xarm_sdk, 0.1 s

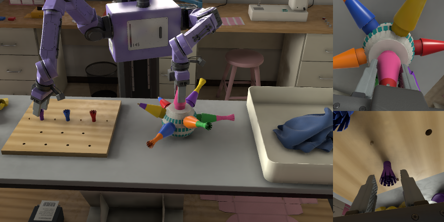R 382 -531 70, -21 -26 -94, 80 -60 -1, 44. L 603 2 168, 0 0 -100, -100 8 0, 40. Base. Camera 1866 -440 940, -81 25 -53, 29 96 0
right.set_servo_cartesian([382.1, -531.5, 69.8, -179.5, 19.6, 53.4])
right.set_gripper_position(393)
left.set_servo_cartesian([602.6, 1.6, 167.5, -180.0, 0.1, -94.5])
left.set_gripper_position(366)
base.move(0.0, 0.0, 0.0)

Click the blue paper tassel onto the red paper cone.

right.set_servo_cartesian([380.4, -534.2, 59.9, -179.6, 19.6, 53.4])
left.set_servo_cartesian([602.9, 1.4, 163.4, -180.1, 0.1, -94.5])
left.set_gripper_position(314)
